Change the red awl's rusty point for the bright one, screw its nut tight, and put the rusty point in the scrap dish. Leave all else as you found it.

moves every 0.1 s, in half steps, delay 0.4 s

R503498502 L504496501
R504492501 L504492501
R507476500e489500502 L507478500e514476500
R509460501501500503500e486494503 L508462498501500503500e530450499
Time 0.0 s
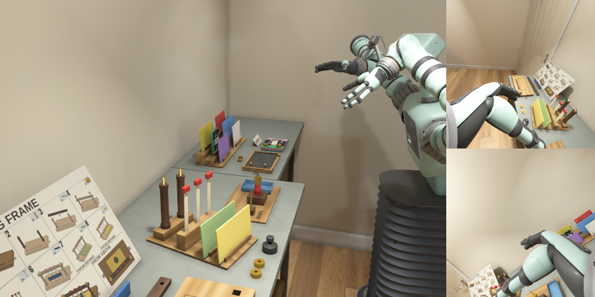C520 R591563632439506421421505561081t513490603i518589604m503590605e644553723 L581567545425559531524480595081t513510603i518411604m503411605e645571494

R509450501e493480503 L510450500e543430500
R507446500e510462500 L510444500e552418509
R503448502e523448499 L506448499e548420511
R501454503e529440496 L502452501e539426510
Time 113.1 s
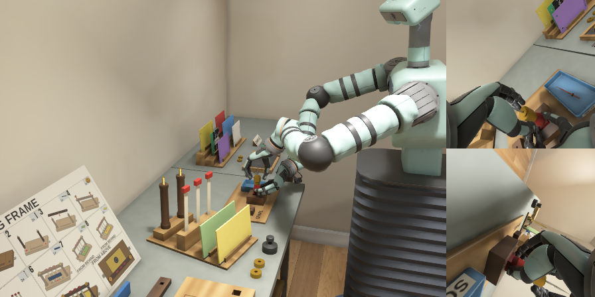C520 R529662598412546509490500401019t514522604i517553606m503553607e591597672 L527649599501600501598499483035t513484605i518437605m504438606e558599518

hold
hold
hold
hold
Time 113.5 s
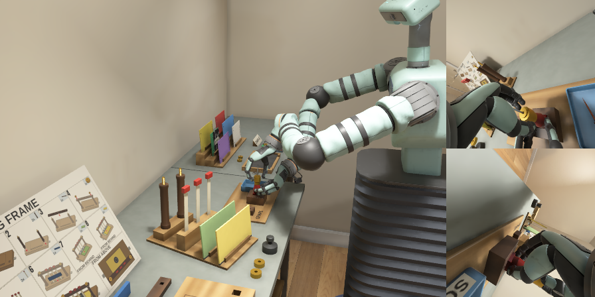C520 R529662598412546509490500401019t514522604i517553606m503553607e591597672 L527649599499600501592500539035t513484605i518437605m504438606e557604533

hold
L502500501
hold
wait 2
Lt500490500i500509501m500511500
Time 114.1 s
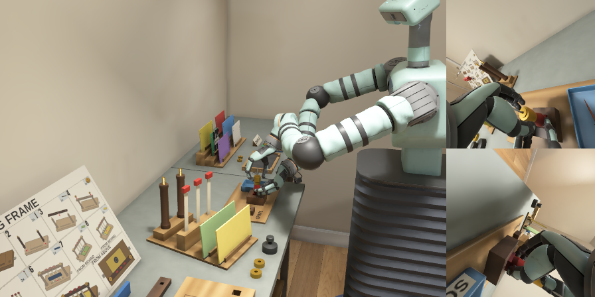C520 R529662598412546509490500401019t514522604i517553606m503553607e591597672 L527649599500600500591500540035t513484605i518437605m504438606e557604534

hold
Li500510500
Lm500504499
Lt500496499i500507499m500506498
Lt500494498i499509498m500508497
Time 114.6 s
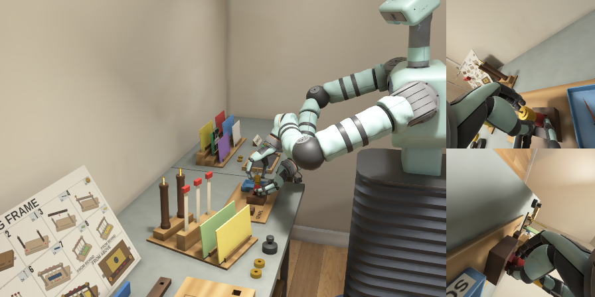C520 R529662598412546509490500401019t514522604i517553606m503553607e591597672 L527650599500600500591500540026t513480605i518441606m504443606e557604534

Lt499492498i499511497m500509496
Lt499490497i499512496m500509495
Lt500487496i499513495m501509495
Lt501485496
hold
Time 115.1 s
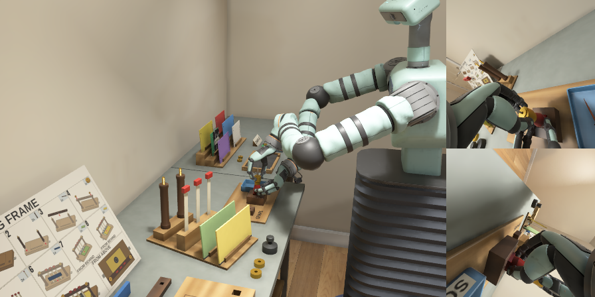C520 R529662598412546509490500401019t514522604i517553606m503553607e591597672 L527650599500600500591500540017t513477605i518448606m503448606e557604534

Rt503528490
Rt502528490 L502496501500504500500t501494499i500499500m500498501
Rt501528490 L502496501500528500500t502492499m500498502e499494480
L502498501500556500500t502489499i499499500m501498502
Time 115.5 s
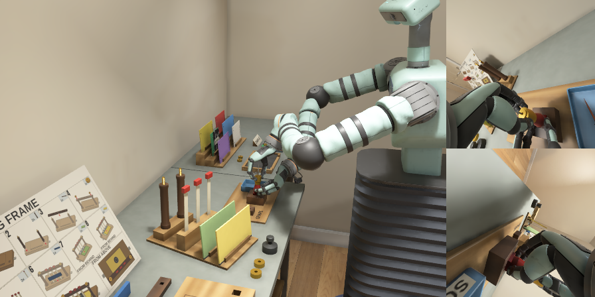C520 R529662598412546509490500401019t514522604i517553606m503553607e591597672 L527650599500600500591500541016t512478605i518449605m503450605e557604534

Rt500528489 L503498499500580500500t501488498i499503499m501501501
L503498499500596500500t500488497i499506498m501505498
L503498499500604500500t498489496i499510497m500507496e507462422
L503498499501606498500
L503498499501606498500t498501499
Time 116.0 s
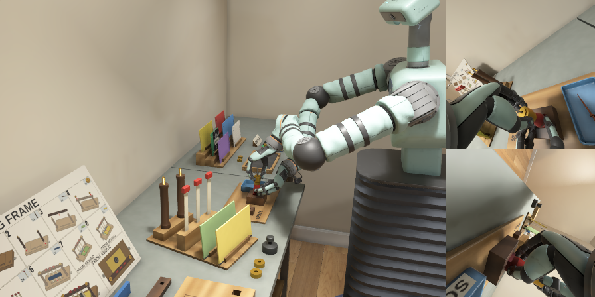C520 R529662598412546509490500401019t513522605i517553606m503553607e591597672 L527650599500600500598500520017t514476605i518446606m503446607e557604529

L503498499501606498500t498501499
L501498498501604498500
L498498499501600498500t499495499i500506498
L497496498501600498500t500491499i500505499
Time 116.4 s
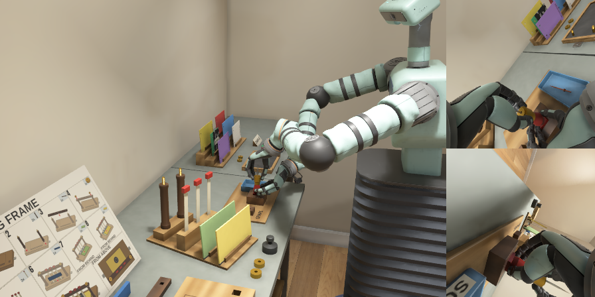C520 R529662598412546509490500401019t513522605i517553606m503553607e591597672 L528650599500600499584500446016t513474605i517446606m504446606e558596514

L498496499503602499500t501487498m500503499
L503496499504606498500
L503496499501606498500
L501496503501606498500t499495499
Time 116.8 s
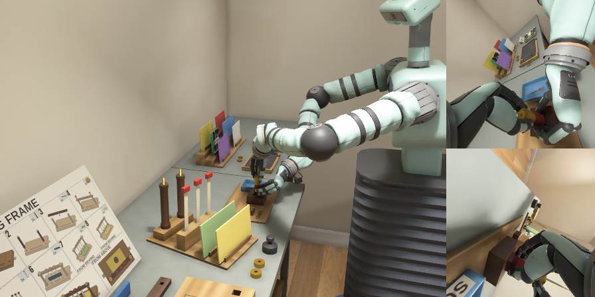C520 R529662598412546509490500401019t512522604i517553606m502554607e591597672 L528650599499600499521499402017t512479605i517450605m504448605e557588511

L502498504498606499500t499493498
L503496502498606499500t498491497
L502496501498606499500t498488496
L501498503499606502500t497485495
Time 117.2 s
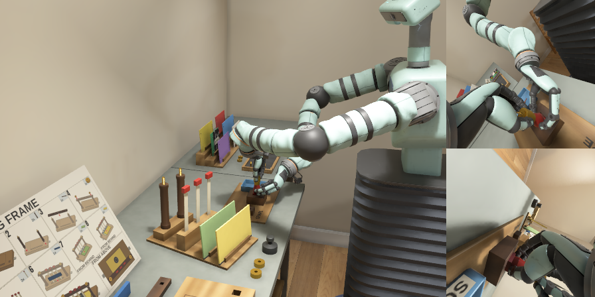C520 R529662598412546509490500401019t512522604i517553606m502554607e591597672 L528650598499600500446500416016t513477605i517449605m503448605e554592522

L502496501499606502500t497483495
L502496501497606501500
L501496503499606502500e509484557
L501496503499606502500e504476534
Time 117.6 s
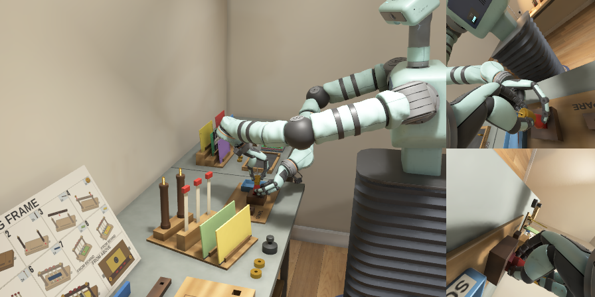C520 R529662598412546509489500401019t512522604i517554606m502554607e591597673 L528650598501600501402501481016t513477605i517449605m503448605e552592544

L502496501497606501500e499474516
L502496501498606499500e496480499
L502496501500608500500e492486483
L502498501500606500500
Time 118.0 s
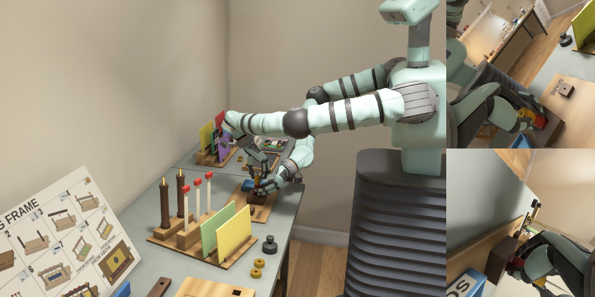C520 R529662598412546509490500401019t513522604i517554606m502553607e591597673 L527650598500600501418500557016t512476604i517448606m503447606e553589559

L503498499500604500500
L502498501500596500500
L502498501499582502500
L502498501499550502500t502500500
